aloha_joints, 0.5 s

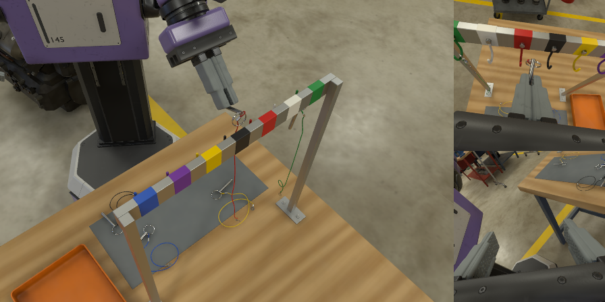R joints 140 92 46 131 133 69 -68, 361 -155 176, -4 92 -39, 95 -9 -29, 94. L joints 144 42 66 84 49 105 29, 612 316 393, 66 37 -66, 48 -88 -1, 4. Torso joints 615. Camera 1019 254 817, -59 10 -80, 11 99 4
[2.510, 0.730, 1.145, 1.460, 0.863, 1.831, 0.500, 0.05, 2.443, 1.605, 0.803, 2.287, 2.317, 1.198, -1.188, 1.00, 0.615]

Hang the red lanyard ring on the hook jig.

[2.493, 0.730, 1.151, 1.439, 0.860, 1.802, 0.505, 0.00, 2.443, 1.604, 0.803, 2.287, 2.318, 1.198, -1.189, 1.00, 0.615]
